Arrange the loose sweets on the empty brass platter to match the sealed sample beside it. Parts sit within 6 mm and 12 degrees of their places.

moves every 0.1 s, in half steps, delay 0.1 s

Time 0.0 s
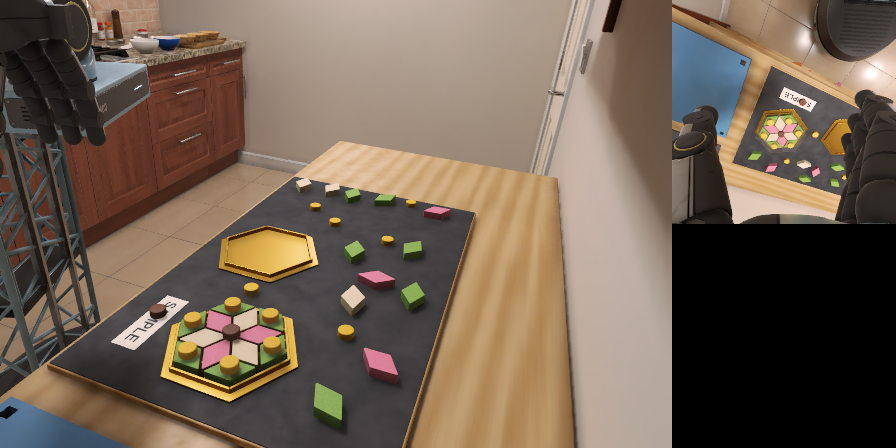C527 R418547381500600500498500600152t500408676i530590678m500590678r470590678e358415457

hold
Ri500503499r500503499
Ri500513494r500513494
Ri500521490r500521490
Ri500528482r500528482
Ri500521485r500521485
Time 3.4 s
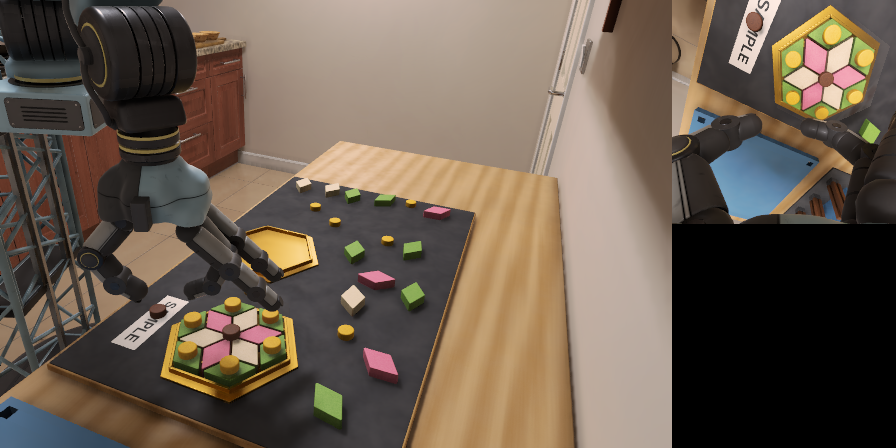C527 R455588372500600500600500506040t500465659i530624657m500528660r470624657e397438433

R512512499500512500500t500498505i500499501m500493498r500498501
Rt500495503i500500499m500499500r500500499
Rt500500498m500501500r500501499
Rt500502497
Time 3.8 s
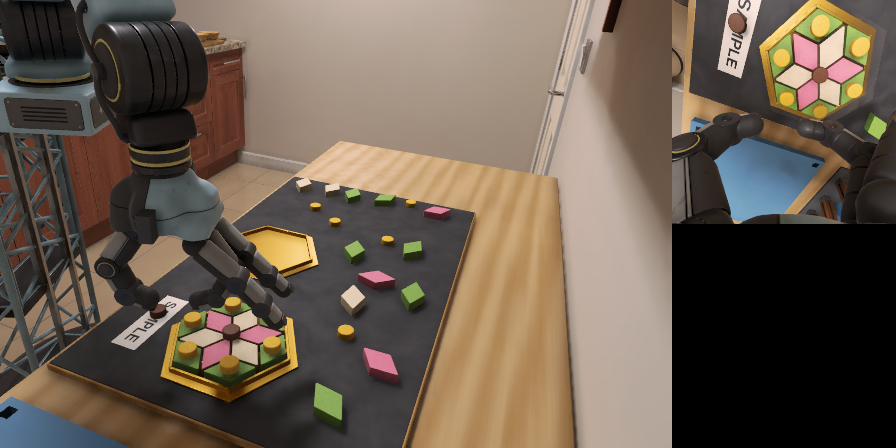C527 R457590372500600500600500497037t500464661i530623659m500525659r470623658e401440432

hold
Rt500503499
R500494500t500503499m500498499
R500480500t500507498i500503498m500492497r500495504e498482501
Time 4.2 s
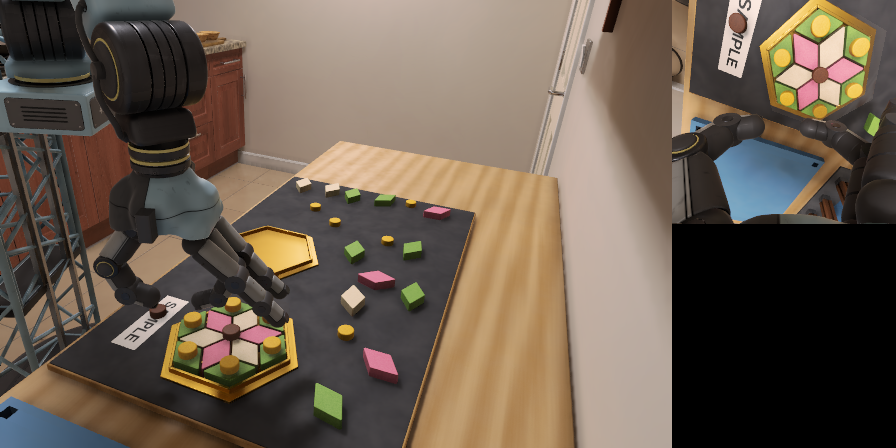C527 R457590372500600500600500498037t500467658i530619662m500527660r470625657e401440432

R500464500t500503500i500505495m500500501r500499500e498464501
R500450500i500505496m500502501e500452503
R500446500i500504496r500503498e498452504
R500452500i500502498e497454502
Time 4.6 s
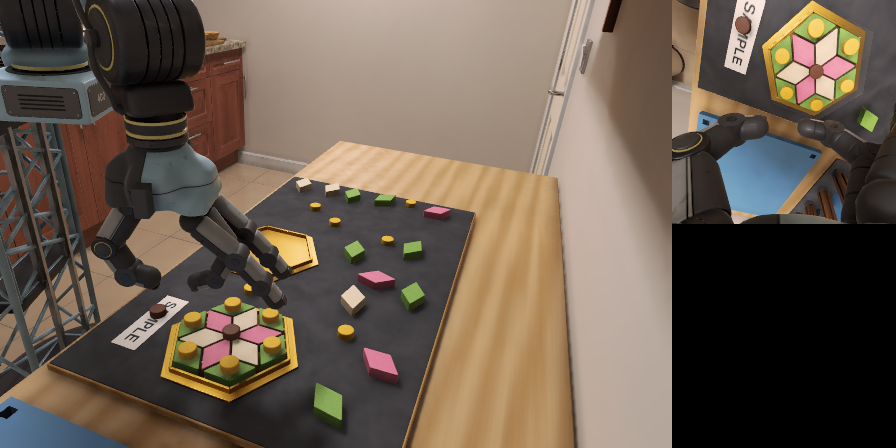C527 R457581372500600500600500498032t500471658i530623658m500526660r470623658e400434433

R498458501e500458500
R498462501e502458499
R500468500e504462495
R500482500e504476495
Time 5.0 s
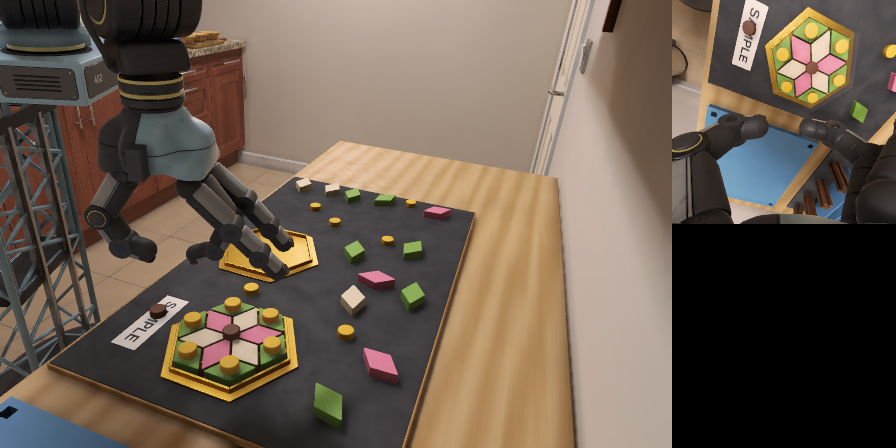C527 R457572372500600500600500498033t500471658i530624657m500527660r470625657e400424433

R500496500e502492496
hold
hold
hold
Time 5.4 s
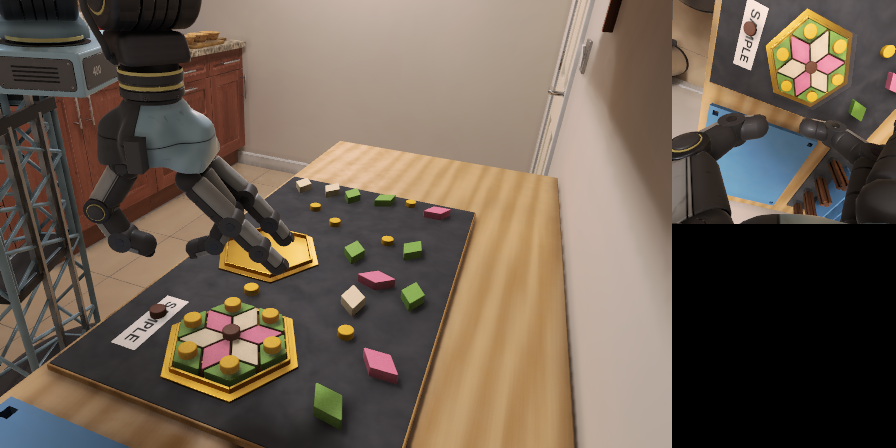C527 R457571372500600500600500498033t500471658i530624657m500527660r470624657e401421432

R522524493
R550550483
R586568472498500501500
R612566463
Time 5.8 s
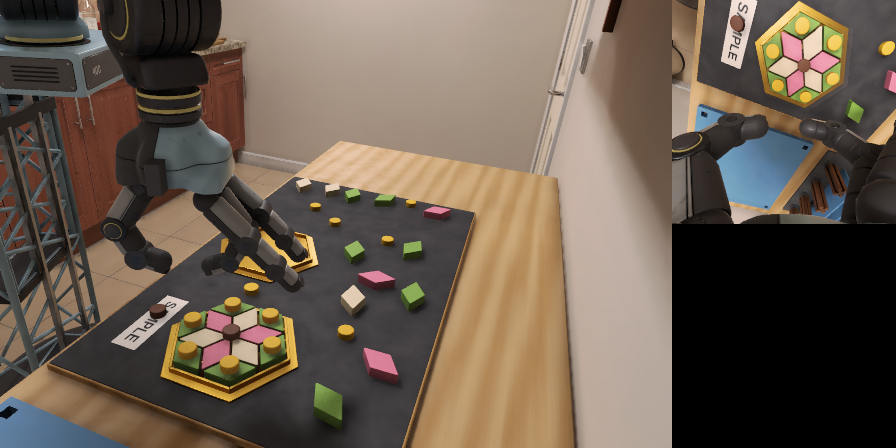C527 R463578369500600501600500498033t500471658i530624657m500527660r470624657e404426429

R623564462
R624562459
R616564459
R607564464
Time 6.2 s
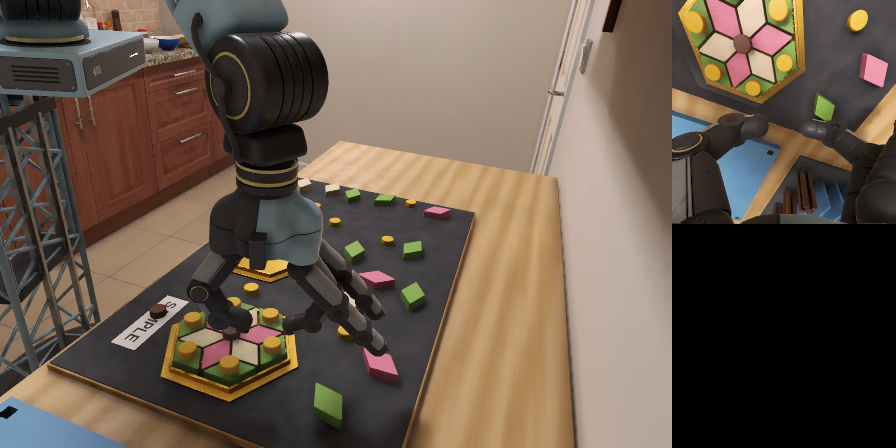C527 R488591361499600500600501498033t500471658i530624657m500527660r470624657e421446422

R583564474
R556558481
R526536491498502497500
R508512497
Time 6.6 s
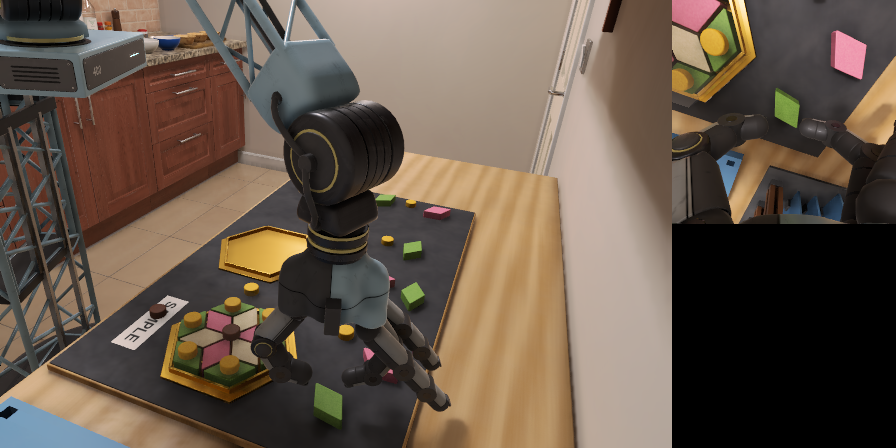C527 R503604356499600500600501497033t500471658i530624657m500527660r470624657e433467419

R500498500
hold
R500504500
R500516500500498500500
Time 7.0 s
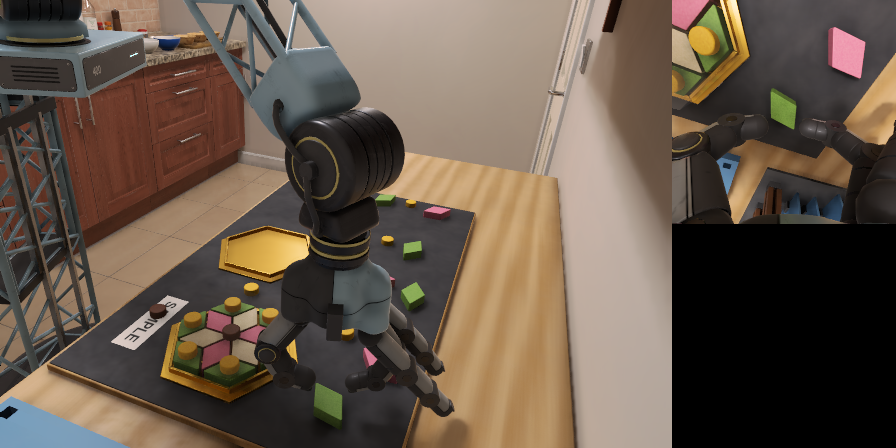C527 R504605356500600500600500497033t500471658i530624657m500527660r470624657e433468419

R500528500
R502530499500498500500
R502522499t500502500m500498500
R500512500t500506500m500495500
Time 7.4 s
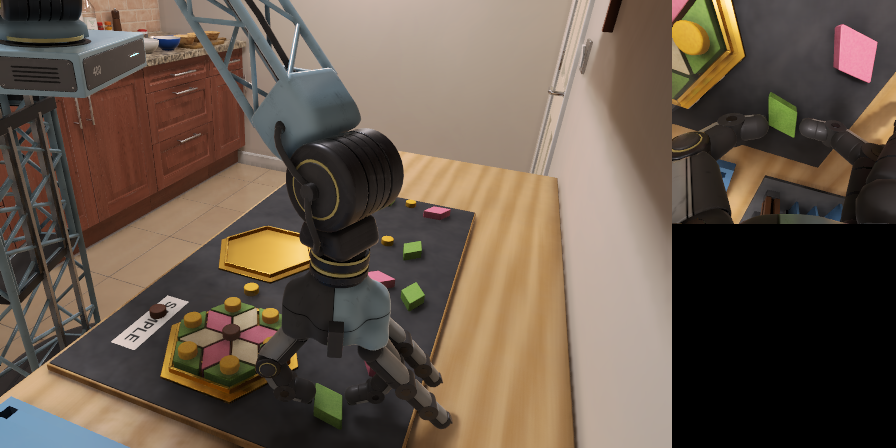C527 R504610355500600500600500498033t500471658i530624657m500527660r470624657e434472418

R498508501
Rm500495500
Rt500498500m500499500
Rt500500499i500497503m500497499r500498501
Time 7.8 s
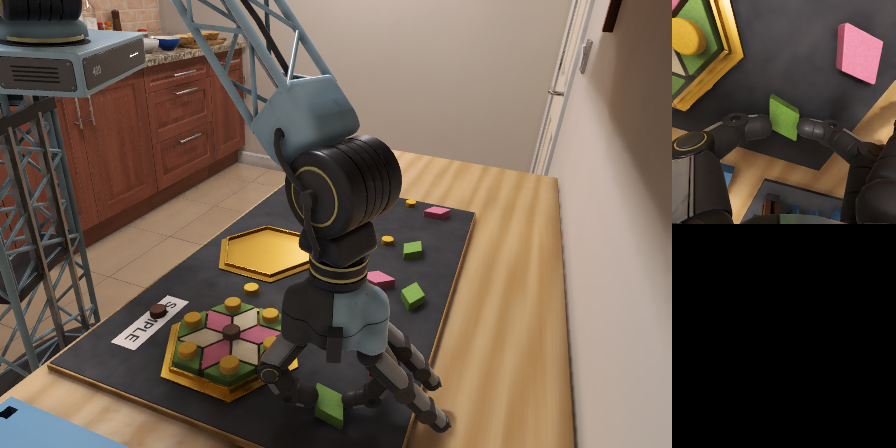C527 R504611356500600500600500498026t500475658i530624657m500524660r470624657e434473418

Ri500494505r500496503
Rt500501499i500493506m500497499r500495504
Ri500492506m500497499r500498502
Ri500493506
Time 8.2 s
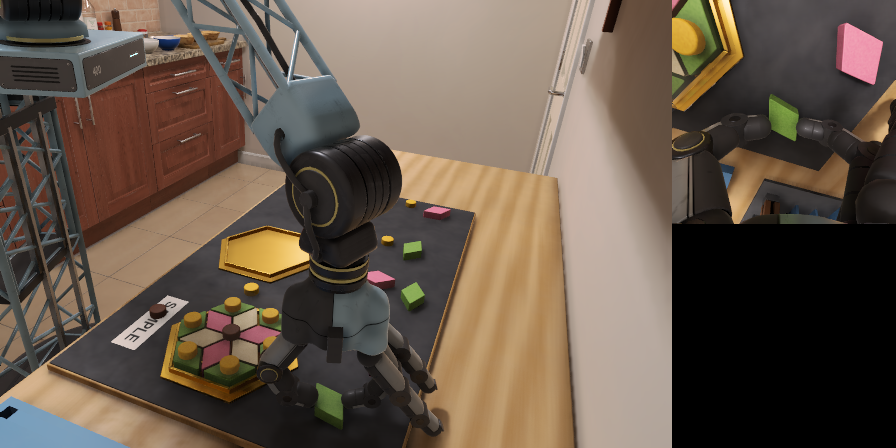C527 R504611356500600500600500498026t500474658i530619662m500524660r470616665e434473418

R500494500i500493505r500502498
R500486503r500501499
R499474506500498500500i500499501
R497462512500496500500t500502499i500499501
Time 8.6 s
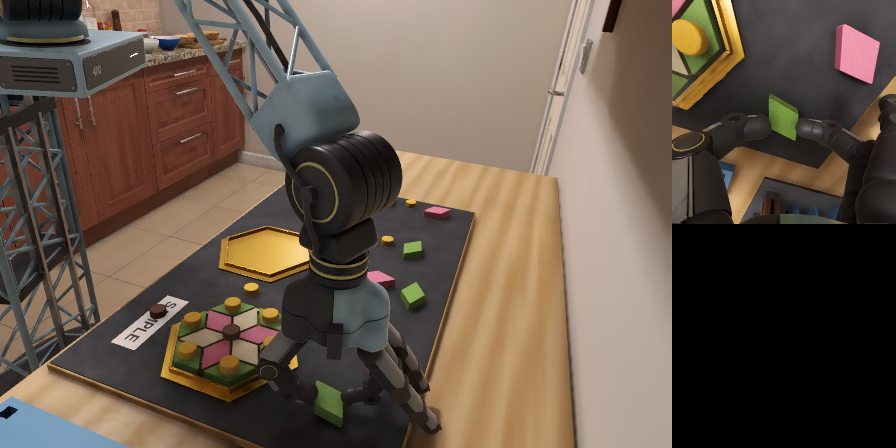C527 R504609356500600500600500498026t500474658i530611667m500523660r470614666e434472418

R493452525500492500500
R486452545500484500500i500501499m500497499
R475468581500472500500
R466484612501462502500i500501499
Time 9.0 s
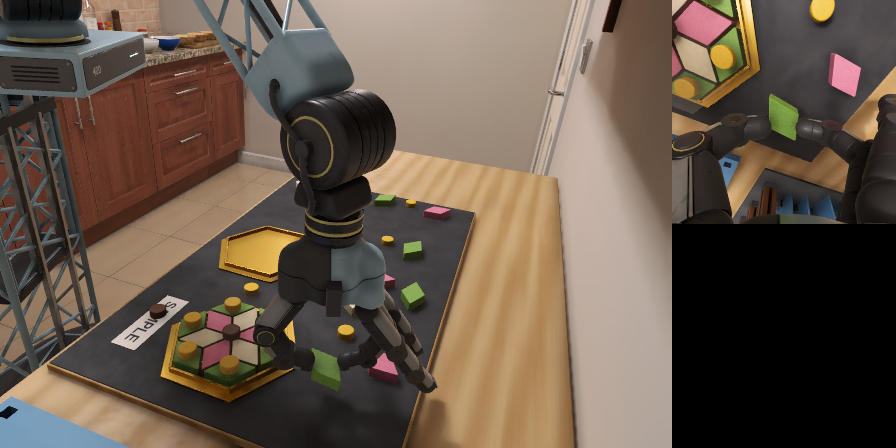C527 R502601363501600499600499507026t500474658i530612667m500523660r470614666e432462421

R460494631501458502500e478424534
R462496634501456502500i500498501
R459496634501456502500
R461496633503456500500
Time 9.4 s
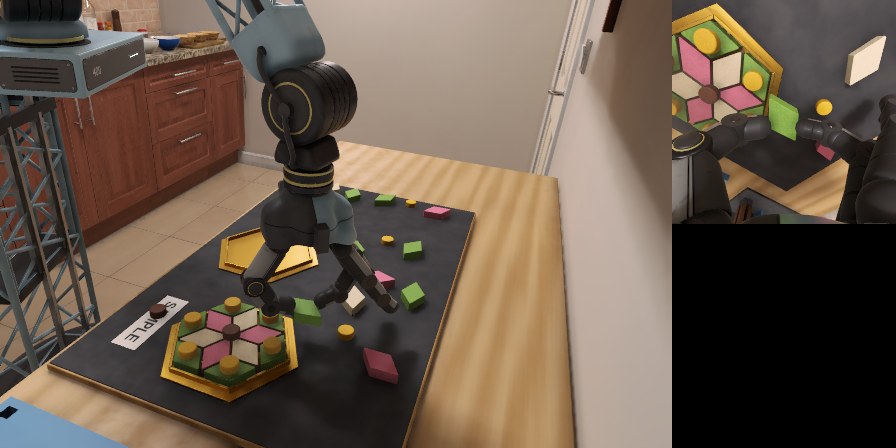C527 R494599389500600499593500537026t500474658i530612667m500523660r470614666e428446428

R461496633503456500500
R461498633501456502500
R461500633501456502500
R461502633501456502500
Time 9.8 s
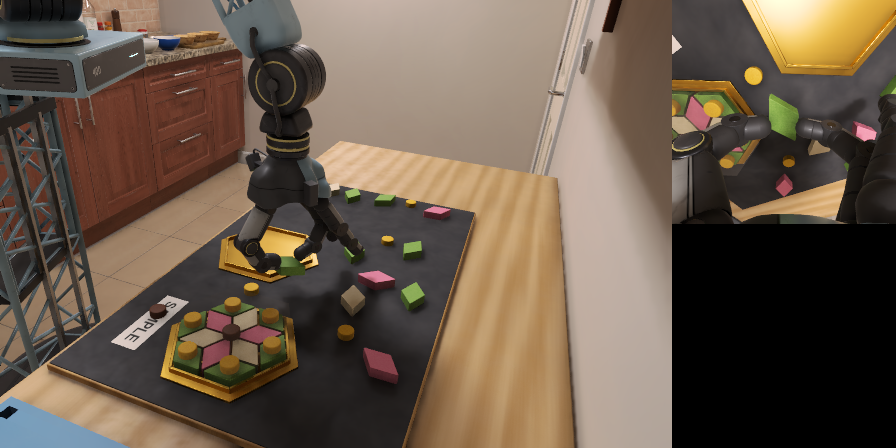C527 R485599417501600499577500564026t500474658i530611667m500523660r470614666e426434438

R460504631501456502500
R461506630501458502500
R465508625501460502500
R467510611501464502500
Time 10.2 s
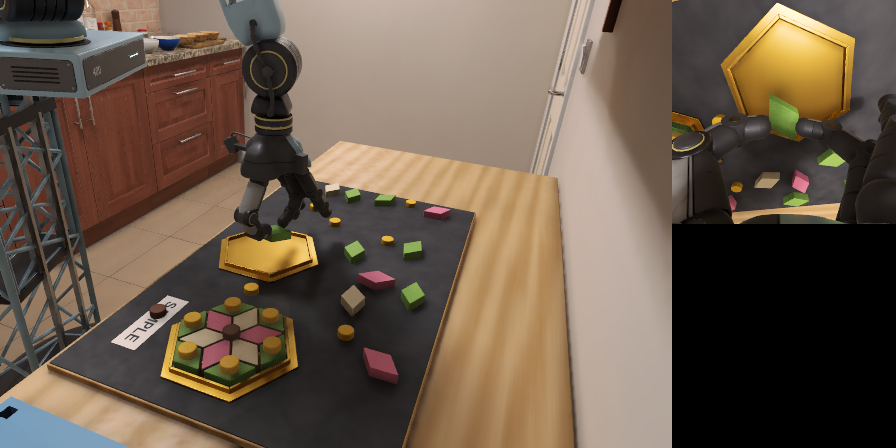C527 R477600444500600499553500585026t500474658i530611667m500523660r470614666e429427449

R473516585501472502500
R483520557503480500500
R491514529
hold
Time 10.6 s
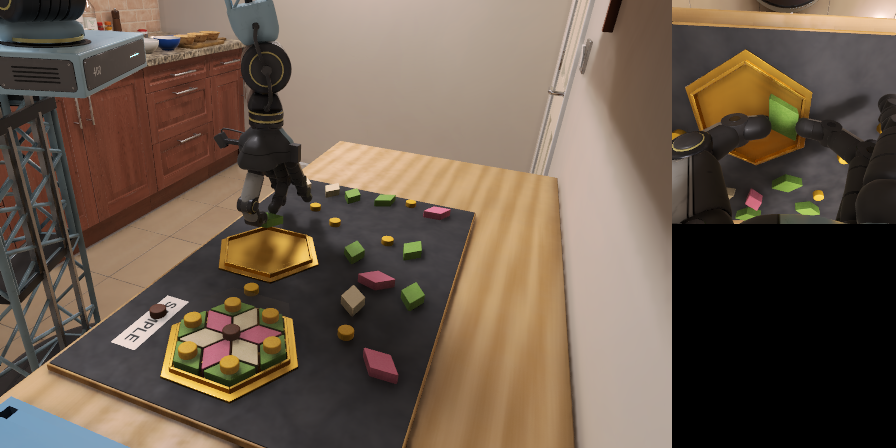C527 R472603460500600500536500593026t500474658i530611667m500523660r470614666e434425460

R500500500500500500500
R500500500
hold
R500502500
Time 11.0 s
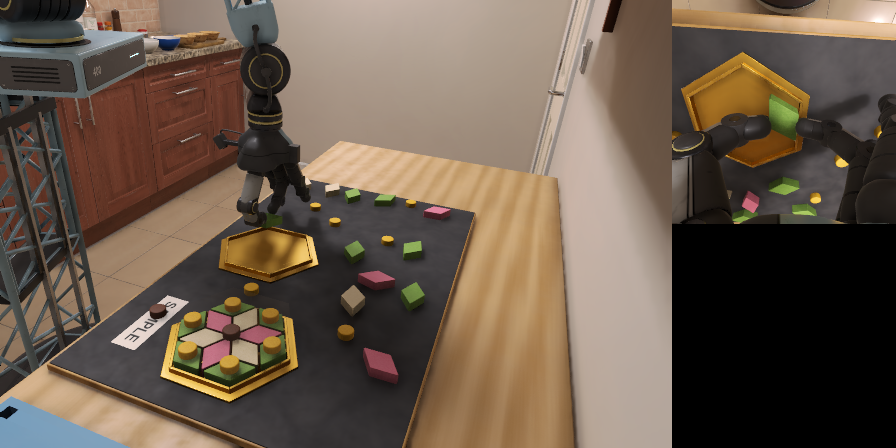C527 R472604461500600500536500593026t500474658i530611667m500523660r470614666e435425460

R503512500
R503524500
R501528502
R500522503500502500500t500501500m500498499r500502498
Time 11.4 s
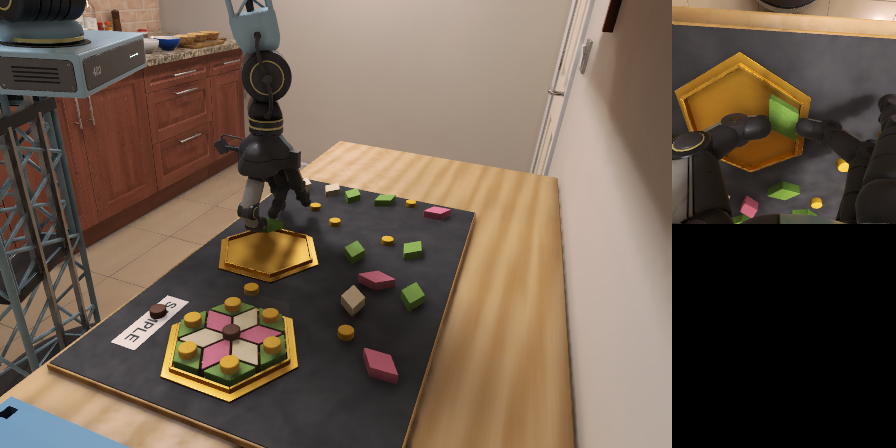C527 R472607461500600500536500593026t500474658i530611667m500523660r470614666e437427460

R498514504m500499500r500501499
R498508504t500499500m500501500r500501500
hold
Rt500498500m500502500
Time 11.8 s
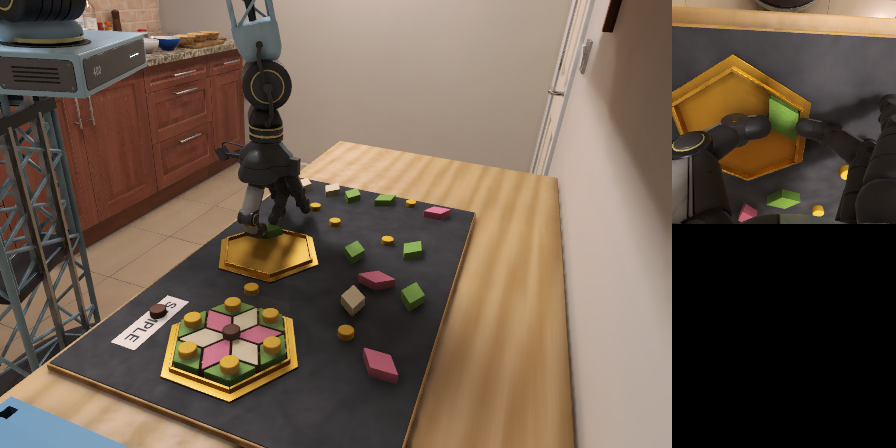C527 R472610461500600500537500593026t500474658i530611667m500523660r470612668e440430461

Rt500497500i500506496m500504500r500506495
Ri500509493r500508494
Ri500511492r500509493
Ri500508493r500507494
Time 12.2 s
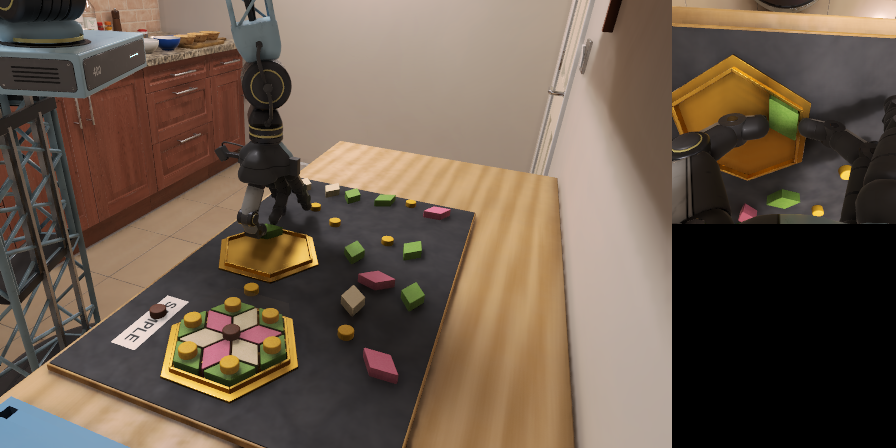C527 R472610461500600500537500593032t500471658i530617663m500527660r470619662e440430461

R500498500i500505496
R500488500i500502498r500502498
R504478499r500504496
R522472496500510500500i500505496
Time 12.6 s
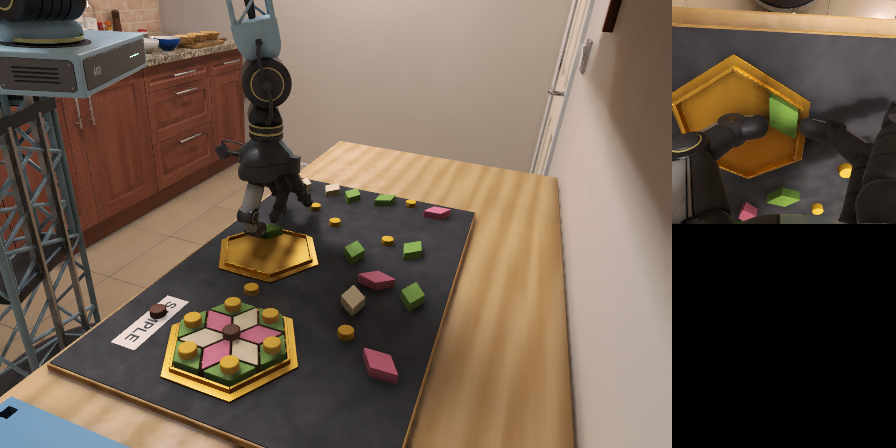C527 R472608461500600500537500593033t500471658i530621660m500527660r470621660e439429461

R547470493500526500500
R581474488500544500500i500503497
R607478483500556500500i500501499
R619486482500562500500
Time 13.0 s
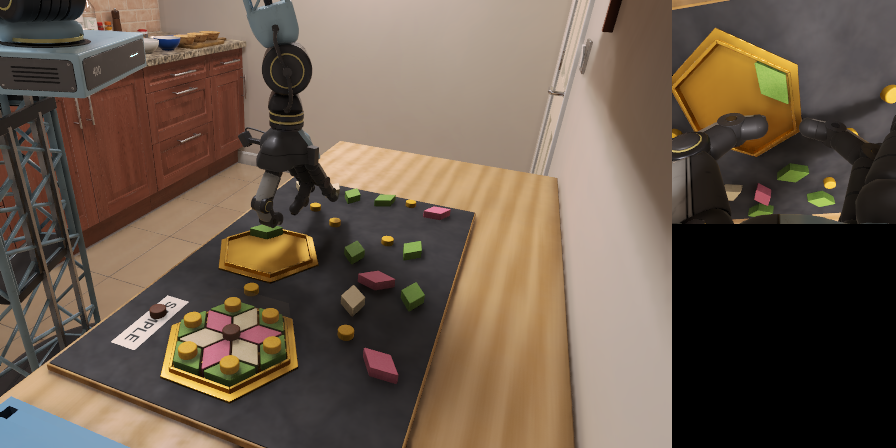C527 R484602459500600500557500582033t500470658i530625657m500527660r470621660e437427461

R621490483500564500500
R620494481500564500500
R620496481499564498500
R620500481499564498500
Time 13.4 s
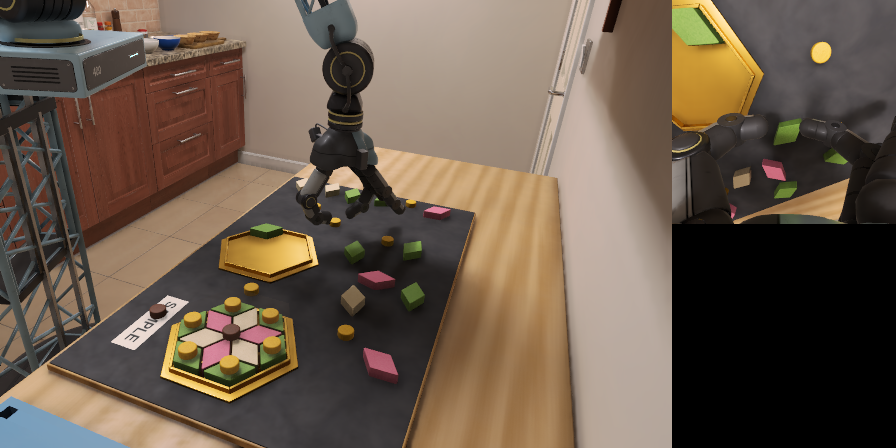C527 R509600456499600500588500548033t500470658i530625657m500527660r470621660e445434464

R619504482499562498500
R611508483499560498500
R601512485499554498500
R579518489499540498500
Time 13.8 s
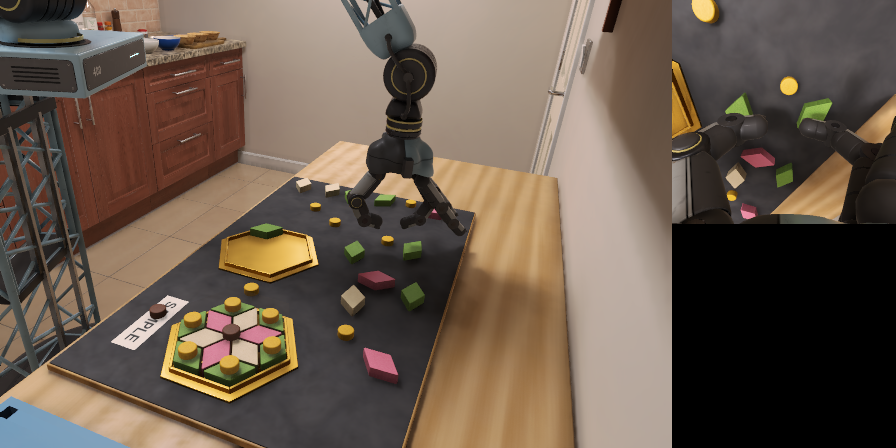C527 R533601452499600500600501505033t500470658i530625657m500527660r470621660e457446470

R553522491499528498500
R525516494498514497500
hold
R498500501
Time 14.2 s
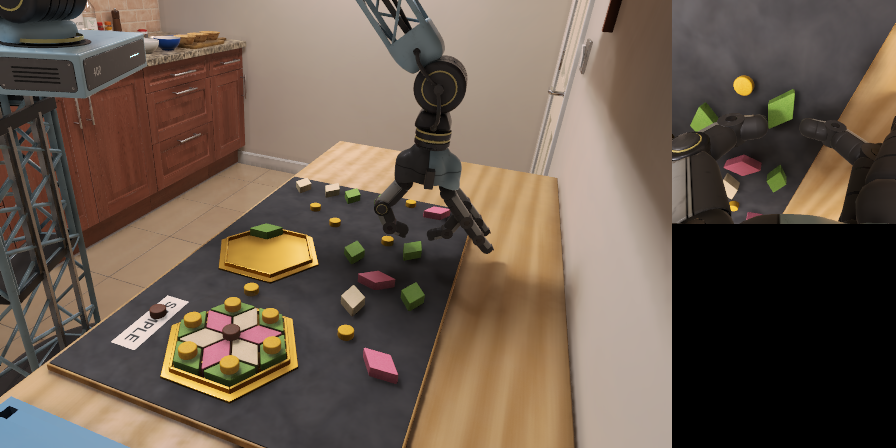C527 R543605451500600500599500487033t500470658i530625657m500527660r470621660e463455473

hold
hold
hold
R496516501
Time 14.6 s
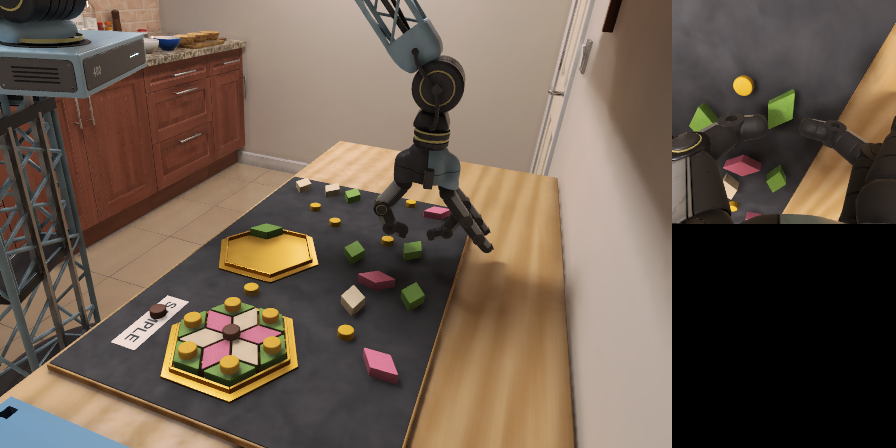C527 R543605451500600500599500488033t500470658i530625657m500527660r470621660e463455473

R496530501
R496532501
R500520500t500502500m500498500r500503497
R498512501t500505500m500495500
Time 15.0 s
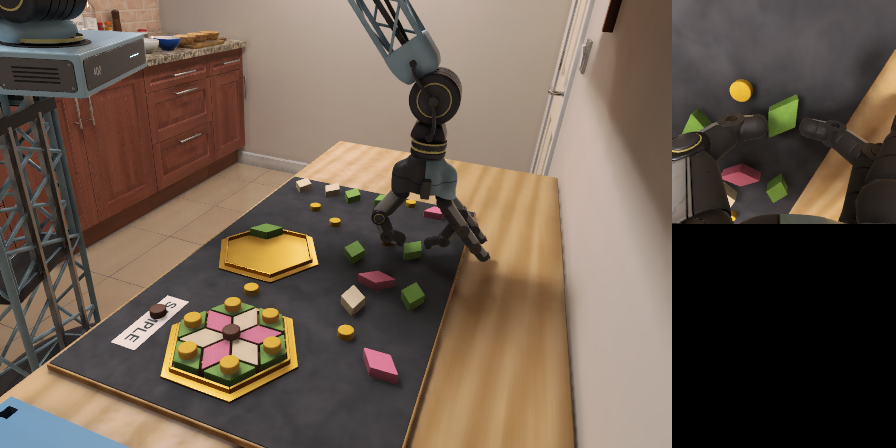C527 R543610451500600500599500488033t500470658i530625657m500527660r470621660e465458473

R500508500
R500504500t500504500m500495500
Rt500498500m500499500
Rt500500499i500497503m500497499r500503498
Ri500494505r500500499
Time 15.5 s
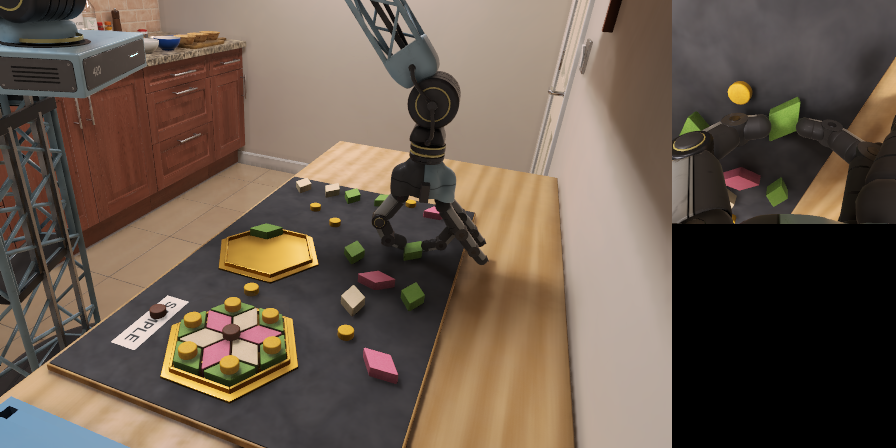C527 R542611451500600500599500488027t500474658i530625657m500524660r470620661e465459472

Rt500502500i500493506m500497499r500498501
Rt500502500r500495504
Ri500494504m500497499r500494505
R500494500r500493505
